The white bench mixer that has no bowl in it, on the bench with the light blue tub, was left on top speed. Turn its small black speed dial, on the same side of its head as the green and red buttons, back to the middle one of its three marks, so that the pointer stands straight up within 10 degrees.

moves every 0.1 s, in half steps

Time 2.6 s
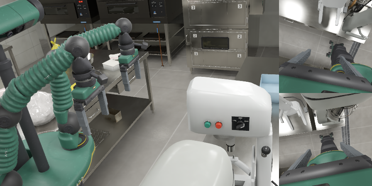C528 R441635460500600500459500409110e375607449 L469651558500600500460500409110e395603541

R496498499 L496496499
B501503500
B505512500
B509523500
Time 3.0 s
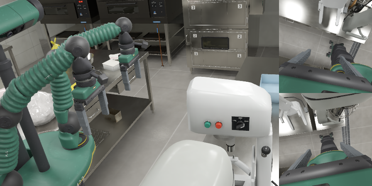C528 R442635461500600500459501409110e377607450 L470650559500600500460500408110e397603543

R507498509 L507502509 B513534500
B516544500
B520552500
B522557500
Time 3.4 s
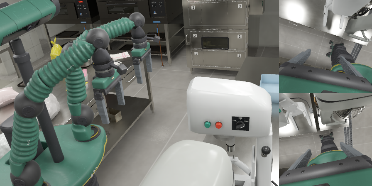C528 R458635477500600500459500409110e391608464 L486651575500600500460500409110e411603557

B523559501
B523560501
B523557500
B521553500
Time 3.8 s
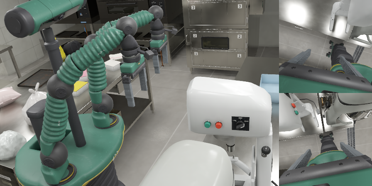C528 R477635496500600500459499409110e410607484 L504652594500600499460499408110e430603576

B518546500
B515539500
B511529500
B506517500
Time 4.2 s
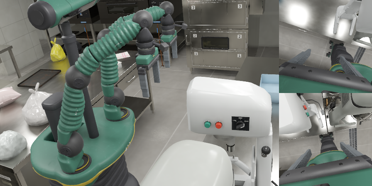C528 R491635510499600499459499409110e422607496 L518652608499600499460499408110e442603589

hold
hold
hold
hold
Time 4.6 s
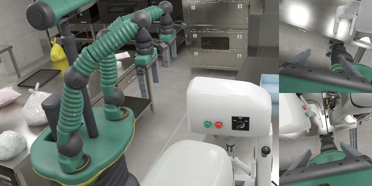C528 R489635508500600500459500409110e423607497 L516650606500600500460500408110e442603590

hold
hold
hold
hold
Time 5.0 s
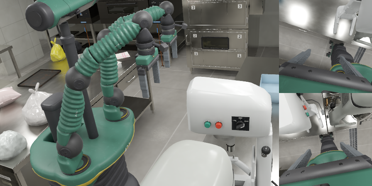C528 R490635509500600500459500409110e424607498 L518651608499600500460500408110e444603590

hold
hold
R502502486499492496496
R516510478497482491492
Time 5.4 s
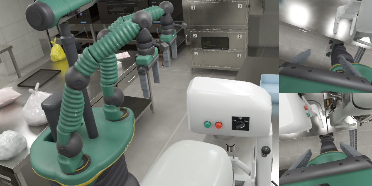C528 R491636509501600499463500407102e424607498 L517651608500600500460500408110e443603590

R531516473496474487500
R538518470495470485496 L498498500
R542518471493468483500
R541518473493466483496
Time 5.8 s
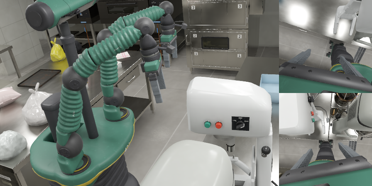C528 R499640503511599497481499402098e422607496 L517651607500600500460500408110e444603590

R541518473493466483500
R541520473493466483496
R541518475493466483500
R543518477493466481496
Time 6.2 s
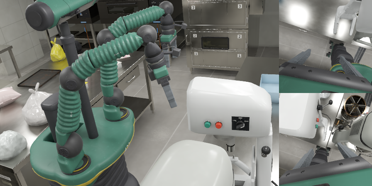C528 R509645498524597497508495401086e420606495 L517651607500600500460500408110e444603590

R543518477493466481500
R542518479493466483496
R544518481493466483500
R545518484495466481496
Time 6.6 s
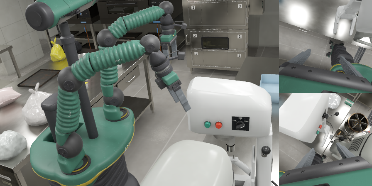C528 R519649494536593500532488406078e419606494 L517651608500600500460500408110e444603590

R545518484495466481500
R543516485493466483496
R543516487493466483500
R545516487493466483496
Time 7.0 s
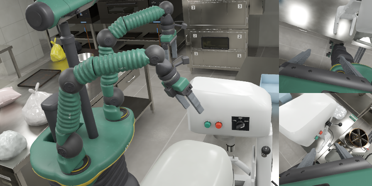C528 R528653492545589505549480415074e420606492 L517651607500600500460500408110e444603590

R544518489495466483500
R544518489495466481496
R546518494495466481500
R546518494493466483500
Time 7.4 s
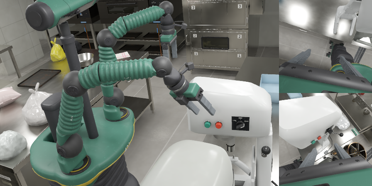C528 R539658490554583515567469433066e424608488 L517651607500600500460500408110e444603590

R545516496493468483500
R545516498495466483500
R545516498495466483500
R547516500495466481500
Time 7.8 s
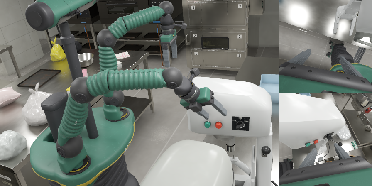C528 R549662490558578525577458453066e431612482 L517651607500600500460500408110e443603590

R545518500495466481500
R543518499495468483500
R535514500495474485500
R526508502496480489500
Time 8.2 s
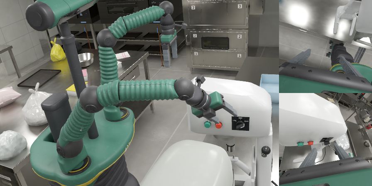C528 R558666490560572535580448471066e439619475 L517651607500600500460500408110e443603590

R512502502499490494500
hold
hold
hold
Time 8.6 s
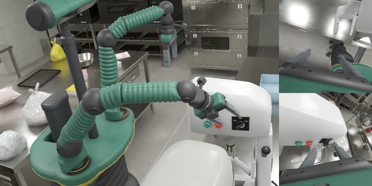C528 R559666490560571536580446474066e440620474 L517651607500600500460500408110e443603590

hold
hold
hold
R496496499
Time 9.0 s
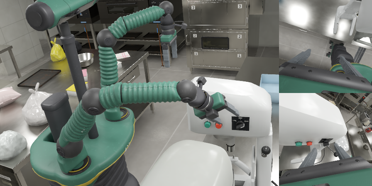C528 R559666490560571536580446474066e440620474 L517651607500600500460500408110e443603590

R494494501
hold
hold
hold
hold
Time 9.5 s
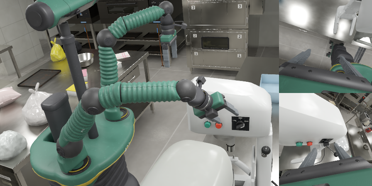C528 R559666490560571536580446474066e440620474 L517651607500600500460500408110e443603590

R508510501
R520524503500500502500
R529536507499500504500
R535542510501500504496
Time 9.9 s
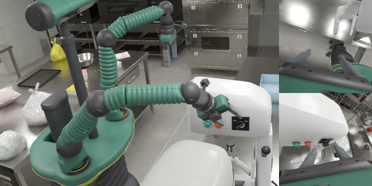C528 R562669491559572536581447474066e445624474 L517651607500600500460500408110e443603590

R534546512
R532544512500500502493
R525536508
R519528507500500500493
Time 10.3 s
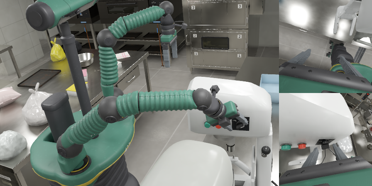C528 R570679494557574537582450474055e453631475 L517651607500600500460500408110e443603590

R511518506
R508512503500500498496
R502504500
hold
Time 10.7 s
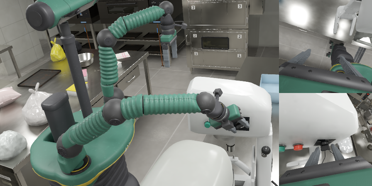C528 R573684495557573537582449474044e455634475 L517651607500600500460500408110e443603590

hold
R496496499500500500493
hold
R496498499500500500493
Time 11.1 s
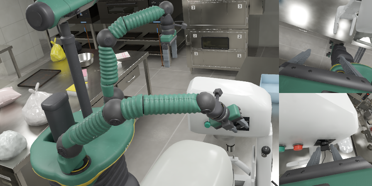C528 R573684495557573537582449474037e456634475 L517651607500600500460500408110e443603590

hold
R496496497500500500493
hold
hold
R496496497500500498504
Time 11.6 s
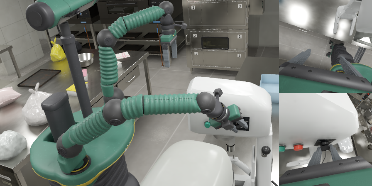C528 R573684495557574537582450474032e456634475 L517651608500600500460500408110e443603590

hold
hold
hold
hold
R496496497497500493500
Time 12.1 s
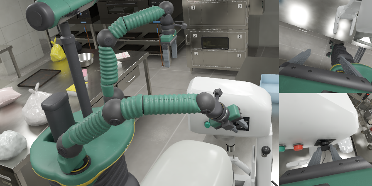C528 R573684495557573537582449474032e455634475 L517651608500600500460500408110e443603590

R496496497495500485500
R498494498492500474500
R498494498489500470500
R498494498489500468500
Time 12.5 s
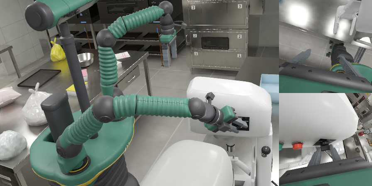C528 R573683495571563533570433477032e449628472 L517651607500600500460500408110e443603590

R498496498489500468500
R498496498489500468500
R496496497489500468500
R496498497489500468500
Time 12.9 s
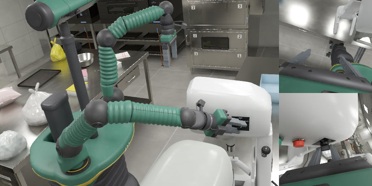C528 R573683495584546528551416483032e443627464 L517651607500600500460500408110e444603590

R496498497489500468500
R496498497489498468500
R496498497489498468500
R496498497489500468500
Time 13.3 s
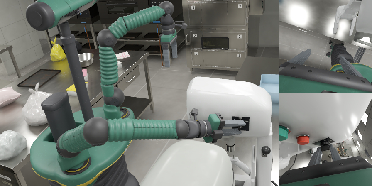C528 R574683495593526526529405491032e441636451 L518651608500600500460500408110e444603590

R496498497489500470500
R496498497489500470500
R496496497489500468500e511576461
R496496497491500472500
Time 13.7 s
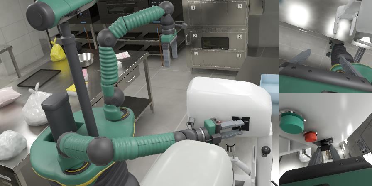C528 R574682495597505524506400498032e443650443 L518651608500600500460500408110e443603590

R496498497493500481500
R496498497496500489500
hold
hold
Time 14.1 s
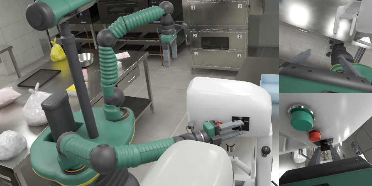C528 R574682495597499525499400501032e444657440 L517651608500600500460500408110e443603590

hold
R494498497500500500516
hold
hold
hold
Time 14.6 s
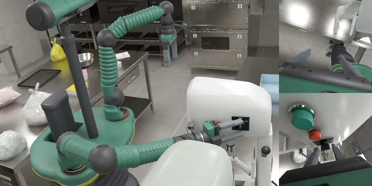C528 R573682494597499524499400501048e443657440 L517651607500600500460500408110e443603590

R494496501500500500512
R479496494
R460494487500502500513e471492483
R432482480500508500500e452468482
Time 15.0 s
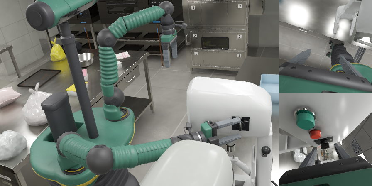C528 R570682493597499524499400501073e440655438 L518651607500600500460500408110e443603590

R414468479500514500512
R411448485500524500500
R418434492500532500513
R429420502500534500500e459392562
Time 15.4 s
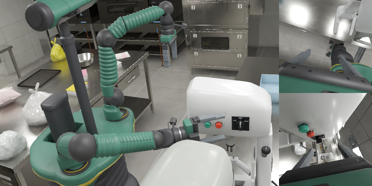C528 R553673489600499509499400500098e429638441 L517651607500600500460500408110e443603590

R437414509500532500512e457402570
R453424512500524502500e464422565
R468442509500518500500
R483466505
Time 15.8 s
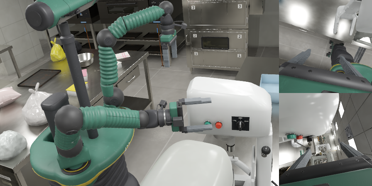C528 R543659491600500491500400501110e421621453 L517651608500600500460500408110e444603590

hold
hold
hold
hold
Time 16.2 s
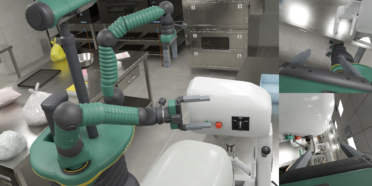C528 R543657491599500490500400500110e421620455 L517651607500600500460500408110e444603590

hold
hold
hold
hold
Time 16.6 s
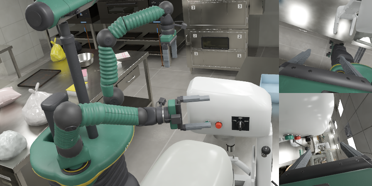C528 R542657491599500490500400500110e421620455 L517651607500600500460500408110e443603590

hold
hold
hold
hold
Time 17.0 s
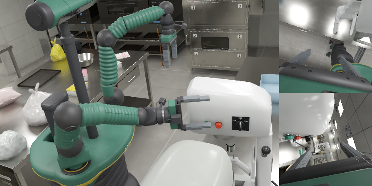C528 R542657491599500490500400500110e421620455 L517651607500600500460500408110e444603590

hold
hold
hold
hold
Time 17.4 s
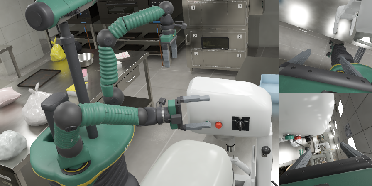C528 R542657491599500490500400500110e421620455 L517651607500600500460500408110e444603590

done
